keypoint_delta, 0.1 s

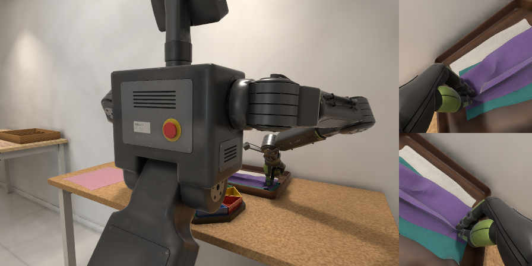R 302 357 982, -3 100 9, 51 -6 86, 0, tips 15 40 125, 24 48 125, 7 50 126, -10 43 56, -22 42 51. L 127 356 1087, 9 100 0, -53 5 -85, 0, tips 14 -40 125, 25 -49 125, 6 -50 127, -10 -43 56, -22 -42 51. Base. Camera 386, 0 14 99, 100 -1 0

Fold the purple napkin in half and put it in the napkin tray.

R500501500t505538479i493482491m497481488r500500500l500500500 L500502500t506461479i493518491m498520487r500500500l501501501 B500500500
